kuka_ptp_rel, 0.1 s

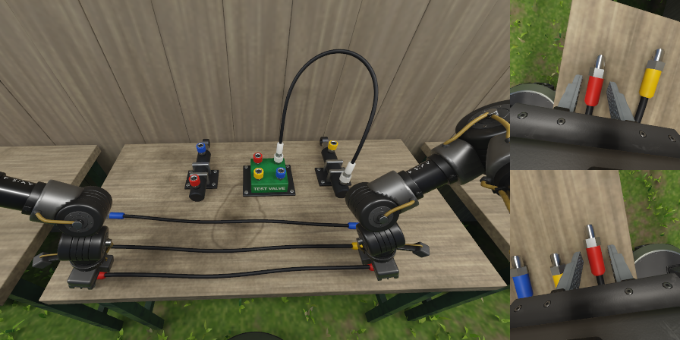R joints 88 29 -135 126 -75 -25 99, 346 -356 16, 0 -38 -93, -100 1 0, 40. L joints 90 43 -138 123 -72 -29 82, 348 428 16, 0 38 -92, 100 0 0, 40. Torso joints 765. Base. Camera 129 -2 660, 68 -2 -74, -3 -100 0

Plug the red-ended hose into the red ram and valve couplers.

R: PTP_REL {A1 -0.02, A2 -0.05, A3 0.01, A4 -0.07, A5 -0.01, A6 0.03, A7 0.00}
R: GRIP(0.0)
L: PTP_REL {A1 -0.05, A2 0.01, A3 -0.02, A4 0.00, A5 0.01, A6 -0.06, A7 -0.01}
L: GRIP(0.0)
